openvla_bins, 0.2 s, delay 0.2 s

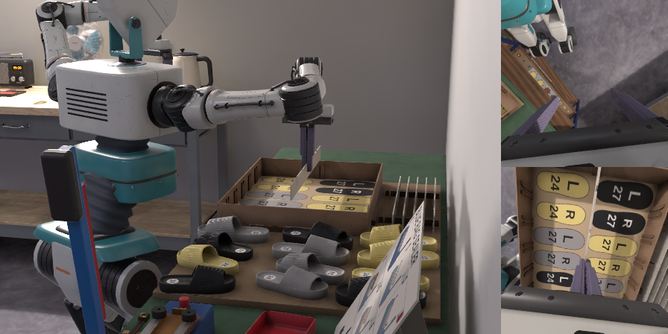R 151 -1 1993, 0 97 23, 97 5 -24, 2. L -309 -242 2404, 1 97 26, -75 -16 64, 128. Base. Camera 626, -1 -97 -26

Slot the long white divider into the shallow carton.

129 130 132 128 128 128 1 128 128 128 128 128 128 255 128 128 128
